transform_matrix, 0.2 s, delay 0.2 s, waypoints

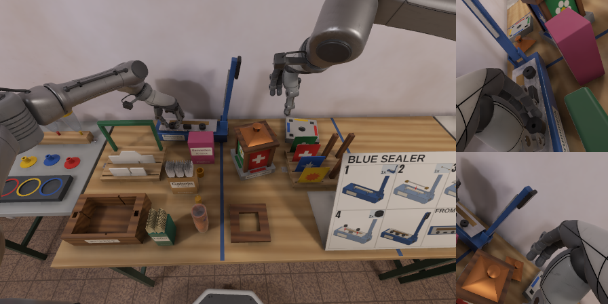R 583 -113 324, 0 0 -100, 98 19 0, 64, tips 12 11 134, 26 91 135, 7 91 136, -11 43 71. L 736 253 82, 1 1 -100, -23 97 1, 18, tips 16 -35 134, 26 -69 135, 7 -69 135, -11 -46 60. Base. Head 2 50. Camera 133 5 654, 64 3 -77, 4 -100 0
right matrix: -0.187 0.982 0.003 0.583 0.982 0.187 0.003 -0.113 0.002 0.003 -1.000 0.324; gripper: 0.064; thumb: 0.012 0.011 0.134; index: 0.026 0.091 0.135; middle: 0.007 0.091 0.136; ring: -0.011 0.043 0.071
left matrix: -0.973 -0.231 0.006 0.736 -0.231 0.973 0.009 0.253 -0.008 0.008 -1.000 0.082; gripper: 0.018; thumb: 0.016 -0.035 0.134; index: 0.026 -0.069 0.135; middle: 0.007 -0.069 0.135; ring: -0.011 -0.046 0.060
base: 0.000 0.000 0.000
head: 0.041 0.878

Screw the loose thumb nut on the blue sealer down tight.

right matrix: -0.187 0.982 0.002 0.583 0.982 0.187 0.004 -0.114 0.003 0.003 -1.000 0.323; thumb: 0.012 0.010 0.134; ring: -0.011 0.043 0.070
left matrix: -0.988 -0.152 -0.003 0.736 -0.152 0.988 0.002 0.251 0.003 0.002 -1.000 0.082; gripper: 0.020; thumb: 0.016 -0.033 0.134; index: 0.027 -0.070 0.135; middle: 0.007 -0.070 0.135; ring: -0.011 -0.045 0.061
head: 0.044 0.877
